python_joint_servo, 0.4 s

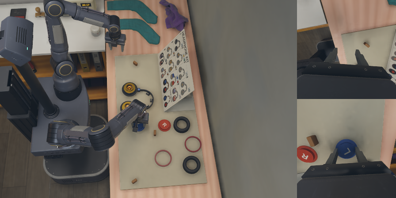R joints 9 44 32 103 -51 57 -30, 455 -112 33, 0 0 -100, -99 14 0, 54. L joints 25 5 13 113 -24 60 -105, 360 331 143, 0 0 -100, 97 -26 0, 58. Torso joints 460. Base. Camera 441 -787 1706, 4 44 -90, 100 -8 1
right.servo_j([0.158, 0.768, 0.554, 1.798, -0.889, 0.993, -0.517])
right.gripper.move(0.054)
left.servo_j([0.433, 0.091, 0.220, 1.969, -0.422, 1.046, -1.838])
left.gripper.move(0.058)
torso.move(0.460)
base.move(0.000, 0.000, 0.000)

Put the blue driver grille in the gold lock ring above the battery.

right.servo_j([0.034, 0.690, 0.589, 1.766, -0.801, 1.088, -0.389])
right.gripper.move(0.048)
left.servo_j([0.433, 0.092, 0.220, 1.968, -0.422, 1.047, -1.838])
